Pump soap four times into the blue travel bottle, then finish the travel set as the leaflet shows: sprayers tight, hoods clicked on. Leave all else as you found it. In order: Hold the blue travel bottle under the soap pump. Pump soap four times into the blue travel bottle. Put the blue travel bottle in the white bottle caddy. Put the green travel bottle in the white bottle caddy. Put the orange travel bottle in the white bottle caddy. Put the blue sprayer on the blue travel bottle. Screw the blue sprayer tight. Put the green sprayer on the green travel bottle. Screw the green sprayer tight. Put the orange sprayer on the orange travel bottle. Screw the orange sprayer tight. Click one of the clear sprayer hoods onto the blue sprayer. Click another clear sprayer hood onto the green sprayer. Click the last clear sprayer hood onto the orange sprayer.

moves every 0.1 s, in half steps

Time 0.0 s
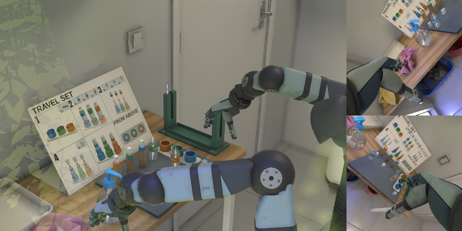C528 R534677562500600500426500568081t513490603i518589604m503590605r489590602e616638532 L464694474500600500574500432080t513510603i518411604m503411605r489410602e545630440

R500498498 L500498498
hold
Li501500500r500509501
R502500498 Lm501500500r500536496
L502500498i502500500m502500500r502554473
Lr502545457
Lr502522462
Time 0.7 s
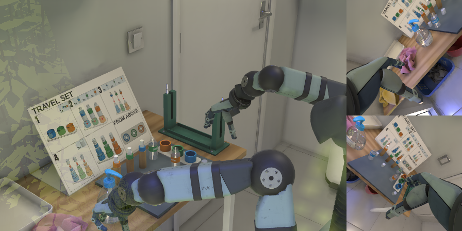C528 R534677562500600500426500568081t513490603i518589604m503590605r489590602e616638532 L464694474500600500574500432080t513510603i519411604m505411605r491463579e545630440

Lr501504480
Lr500501493
Lr500500496
Lr500499496
Ri501500500r500491501
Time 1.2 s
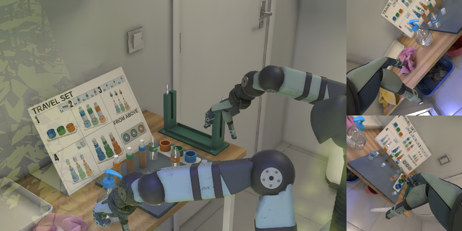C528 R534677562500600500426500568081t513490603i518589604m503590605r489590602e616638532 L464694474500600500574500432080t513511603i520411604m505411605r491467557e545630440

Rm501500500r500464495
Ri502500500m502500500r502446473
Rr502456456
Rr502479460
hold
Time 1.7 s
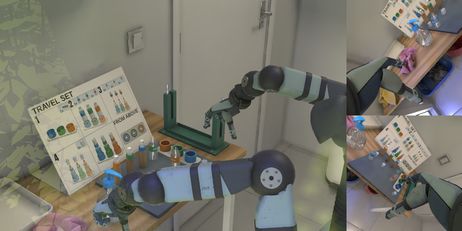C528 R534677562500600500426500568081t513490603i520589604m505590605r491533564e616638532 L464694474500600500574500432080t513511603i520411604m505411605r492466555e545630440

hold
Rr500500497
R500496498 L500496498
R500490498e498492500 L500490498e496492501
R503480496e498480502 L500480498e498480502
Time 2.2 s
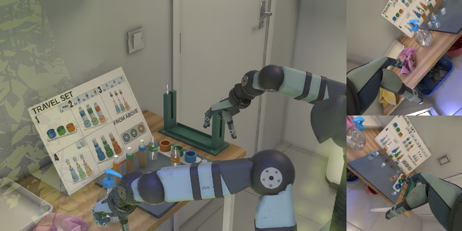C528 R534676562500600500426500568081t513489603i520589604m505590605r491533556e615637532 L464693474500600500574500432080t513511603i520411604m505411605r492466555e545629440

R503470496e498470502 L502470498e498470502
R502462498e498464502 L502462498e498464502
R500454498e496458499 L500454498e498458500
R500446498e494454497 L500446498e498456498
R500446498e494454497 L500448498e498456498
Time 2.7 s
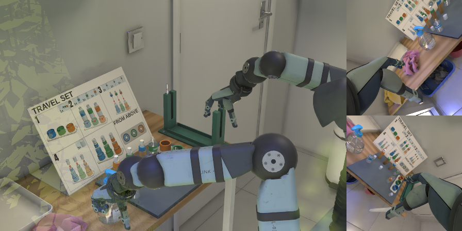C528 R534665562500600500426500568081t513489603i520589604m505590605r491533555e615627532 L464682475500600500574500432080t513511603i520411604m505411605r492466555e545619439

R502450498e496456497 L503450496e498456500
R502454498e496456499 L503454496e498458502
R500456498e496458499 L502456498e498458502
R500458498e498458502 L500460498e496458501
R500456498e498458502 L500458498e496458501
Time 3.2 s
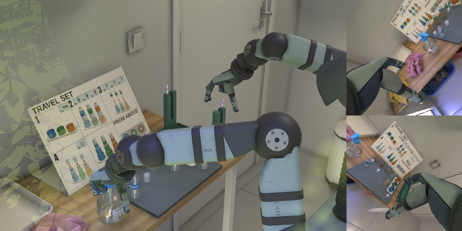C528 R534654562500600500426500568081t513489603i520589604m505590605r491533555e615616531 L464670474500600500574500432080t513511603i520411604m505411605r492466555e545608439

R503454496e498458502 L500454498e496458501
R503456496e498458502 L500454498e498458502
R500458498e498458502 L502458498e498458502
R500456498e496458499 L502458498e498458502
R500456498e496458501 L500458498e498458502
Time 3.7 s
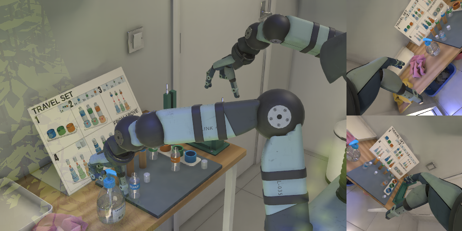C528 R534642562500600500426500568081t513489603i520589604m505590605r491533555e615605532 L464659475500600500574500432080t513511603i520411604m505411605r492466555e545597439

R502456498e498458502 L501456496e496458501
R502454498e498456500 L501454496e498458502
R503456496e498458500 L502456498e498458502
R501458496e496458501 L502458498e498458502
R500458498e496458501 L502458498e496458501
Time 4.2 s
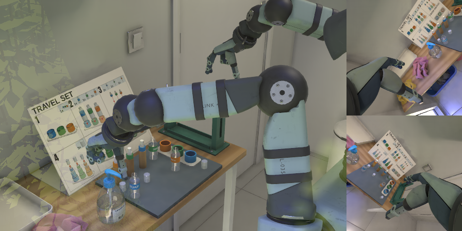C528 R534631562500600500426500568081t513489603i520589604m505590605r491533555e615593532 L464648474500600500574500432080t513511603i520411604m505411605r492466555e545586439

R500454498e496458501 L500454498e496458501
R502454498e496458499 L500454498e496458501
R502456498e498458502 L501456496e496458501
R503456496e498458502 L503456496e496458501
R501456496e498458502 L502458498e498458502
